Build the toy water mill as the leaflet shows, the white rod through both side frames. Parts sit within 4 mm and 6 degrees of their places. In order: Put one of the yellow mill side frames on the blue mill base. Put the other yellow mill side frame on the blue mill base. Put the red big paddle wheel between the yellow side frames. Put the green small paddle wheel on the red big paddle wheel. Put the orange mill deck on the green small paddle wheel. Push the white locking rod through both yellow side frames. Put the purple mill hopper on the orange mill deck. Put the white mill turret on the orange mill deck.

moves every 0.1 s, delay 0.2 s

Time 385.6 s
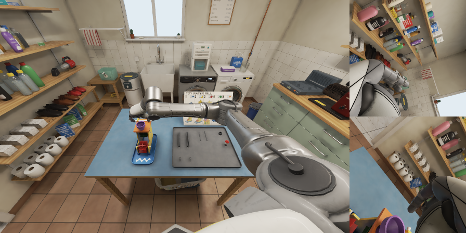C541 R454618376501594535400501500048t511507634i516595635m507547580r489544571e563583352 L373527292534484593589474463104t509510633i525388635m506387635r489387631e387495160 E474541

R557517500
R556518500
R555517500
R556517500499500499500
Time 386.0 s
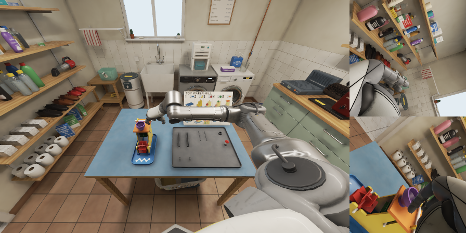C541 R476624376500594535400500500048t511507634i516595635m507547580r489544571e584583346 L373527292534484593589474463104t509510633i525388635m506387635r489387631e386495160 E474541

R556517501
R555517500499500500500
R555517500
R554516500499500500500
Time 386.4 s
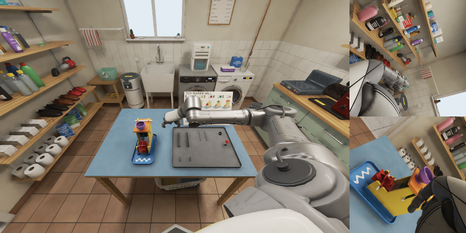C541 R499631377500594534400500500048t511507634i516595635m507547580r489544571e605579336 L373527293534484593589474463104t509510633i525388635m506387635r489387631e386495160 E474541

R554516500
R554517500
R555517500
R554516500
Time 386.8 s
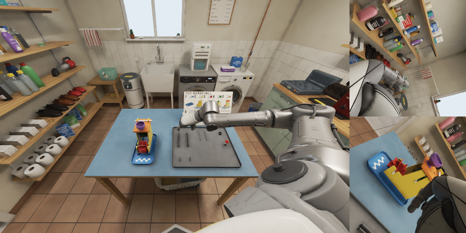C541 R522638377500594533400500500048t511507634i516595635m507547580r489544571e621569325 L373527293534484593589474463104t509510633i525388635m506387635r489387631e386495160 E474541

R554516500499500500500
R554516500
R554516500
R555517499499500499500
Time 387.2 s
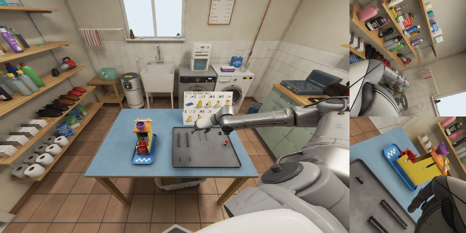C541 R544646377499595533400499499048t511507634i516595635m507547580r489544571e629557316 L373527293534484593589474463104t509510633i525388635m506387635r489387631e385495160 E474541

R555517500
R554516500
R553515499
R553515499499500500500
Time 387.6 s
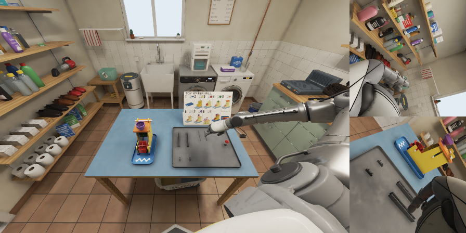C541 R568653378500595532400500500048t511507634i516595635m507547580r489544571e632547312 L373527293534484593589474463104t509510633i525388635m506387635r489387631e385495160 E474541

R552515499
R548514499
R538511499
R526508499499500499500e502508498
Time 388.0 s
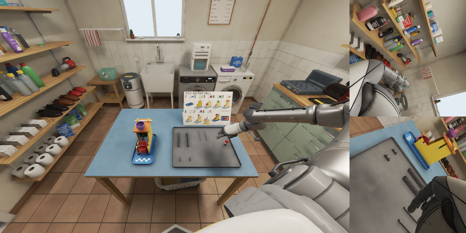C541 R587659378499595532400499500048t511507634i516595635m507547580r489544571e636550306 L373527293534484593589474463104t509510633i525388635m506387635r489387631e385495160 E474541

R513504499e500503502
hold
hold
hold
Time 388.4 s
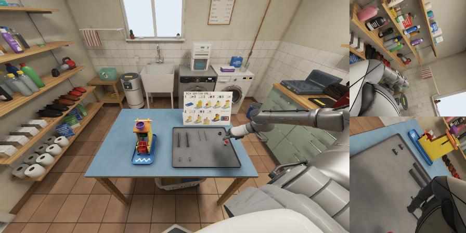C541 R599663378500595531400500500048t511507634i516595635m507547580r489544571e637554305 L372527293534484593589474463104t509510633i525388635m506387635r489387631e385495161 E474541

hold
hold
hold
R498498499
hold
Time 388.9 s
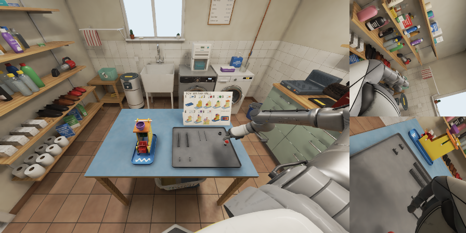C541 R599663378500595531400500500048t511507634i516595635m507547580r489544571e637554305 L373527293534484593589474463104t509510633i525388635m506387635r489387631e385495161 E474541

hold
hold
R500507501i500498500
R500514503t500503500i500495500
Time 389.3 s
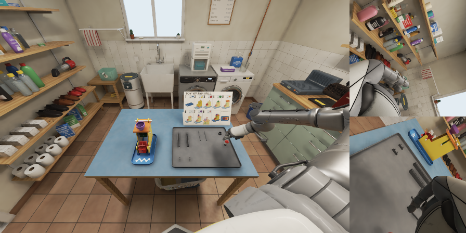C541 R599663378500595531400500500048t511507634i516595635m507547580r489544571e637554305 L373527293534484593589474463104t509510633i525388635m506387635r489387631e385495161 E474541

R500520505t501506500i500492500
R500523506t502509500i500490500
R499522506t501509500i500490500
R500519505t501509500i500495500
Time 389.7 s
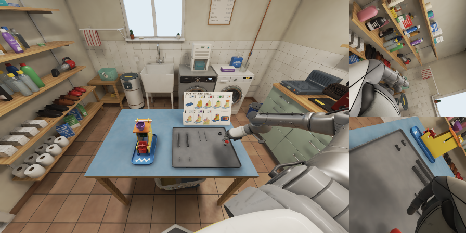C541 R599668380500595531400500500043t512509634i516590635m507547580r489544571e636560306 L373527293534484593589474463104t509510633i525388635m506387635r489387631e385495161 E474541

R500515504t499498500
R499512503t500502499i501494499m500500499r500500499
R500507501t500499500i500498500m499500500r500499500
Rt501504500
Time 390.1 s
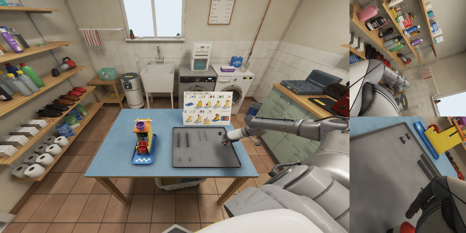C541 R599678382500595531400500500031t513517634i516581635m507547580r489544571e634570307 L373527293534484593589474463104t509510633i525388635m506387635r489387631e385495160 E474541

Rt500502500i499500500m500500501
Rt500507499i500494499m500500499r500501499
Rt501502500i500499500m500501500r500501500
Rt501504500i500497500
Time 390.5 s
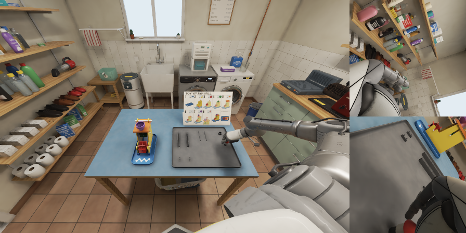C541 R599679383500595531400500500026t514520634i516578635m507547580r489543571e633572307 L373527293534484593589474463104t509510633i525388635m506387635r489387631e385495161 E474541

Rt501503501i500497501m500500501
Rt501504500i500496500
Rt501504500i500495500
Rt501505500i500494500
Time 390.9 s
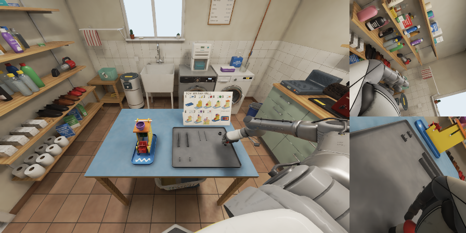C541 R599679383500595531400500500021t514524634i517575635m506547580r489544571e633572307 L373527293534484593589474463104t509510633i525388635m506387635r489387631e385495161 E474541

hold
Rt501504500i500494500
Rt500504500i500494500
Ri500494500
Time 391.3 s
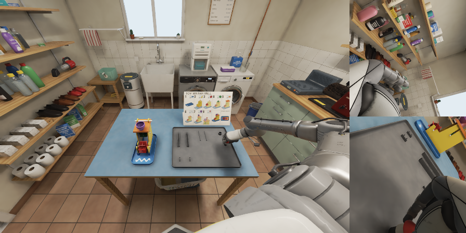C541 R599679383500595531400500500011t515530634i517569636m507547580r489544571e633572307 L373527293534484593589474463104t509510633i525388635m506387635r489387631e385495161 E474541

Rt500502500i500496499
Rt500506498i501492497m500500498r500500498
R500498499t501508497i502490496m500500496r500500497
R500490499t501508498r500500497e501491502
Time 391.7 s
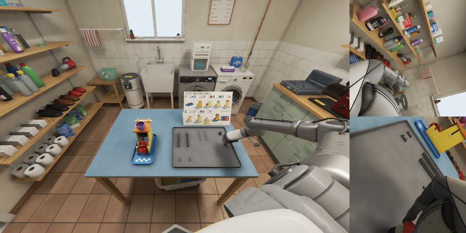C541 R599679383500595531400500500009t515531635i516566637m507547580r489544571e634572307 L373527293534484593589474463104t509510633i525388635m506387635r489387631e385495161 E474541

R500480499t500508498i501492497m500500497r500500497e503482501
R498471499t500508498m500500497r500500497e504475500
R494466499t500508498i501492498m500500497r500500497e503472501
R480466500e500472504
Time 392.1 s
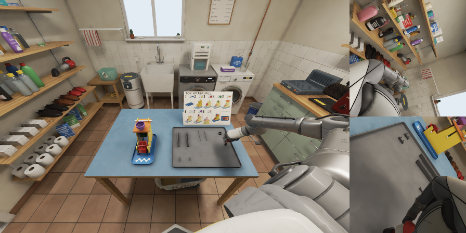C541 R599674383500595531400500500008t515532634i517565635m507547576r489544567e634568307 L373527293534484593589474463104t509510633i525388635m506387635r489387631e385495160 E474541

R466469501t500508498m500500497r500501497e498475506
R455473503e495482509
R450477503t500508498m500500497r500501497e492485511
R448478502t500508498m500500497e491490515
